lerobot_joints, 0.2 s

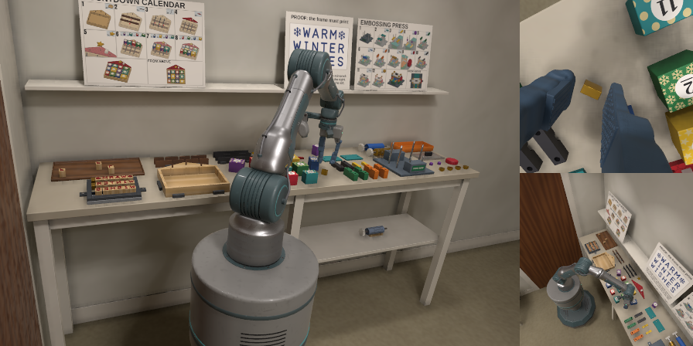R joints 35 38 80 0 62 -6, 546 -367 68, 0 0 -100, 49 87 0, 31. Torso joints 39. Base. Camera -867 211 609, 90 -21 -38, -19 -98 9
{"j1.pos": 35.4, "j2.pos": 38.0, "j3.pos": 80.1, "j4.pos": -0.3, "j5.pos": 61.7, "j6.pos": -5.6, "grip.pos": 34, "t1.pos": 39.3, "forward.pos": 0.0, "left.pos": 0.0, "turn_left.pos": 0.0}

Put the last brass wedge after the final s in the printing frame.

{"j1.pos": 35.3, "j2.pos": 39.2, "j3.pos": 80.5, "j4.pos": -0.2, "j5.pos": 59.8, "j6.pos": 1.5, "grip.pos": 34, "t1.pos": 39.3, "forward.pos": 0.0, "left.pos": 0.0, "turn_left.pos": 0.0}
